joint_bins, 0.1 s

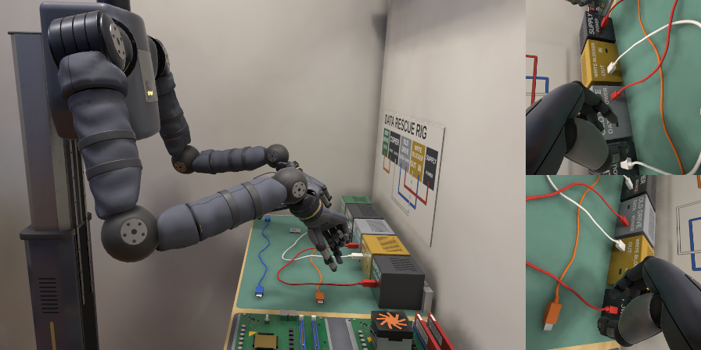R joints 13 20 -25 100 24 -60 -44, 547 -149 84, 39 -26 -88, 48 88 -5, 16, tips 15 25 124, 15 69 125, 6 43 73, -10 40 66, -22 39 60. L joints 13 20 -24 97 32 -51 -60, 568 142 88, 55 18 -82, -33 95 0, 17, tips 15 -24 124, 15 -69 125, 6 -43 74, -10 -40 66, -21 -39 60. Torso joints 819. Base. Camera 341 -974 466, 5 97 -22, 100 -4 2

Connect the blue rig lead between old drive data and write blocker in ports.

122 122 128 136 110 118 143 42 128 128 128 128 128 128 128 128 128 128 128 128 128 128 128 119 127 135 137 115 126 140 44 128 128 128 128 128 128 128 128 128 128 128 128 128 128 128 128 128 128 128
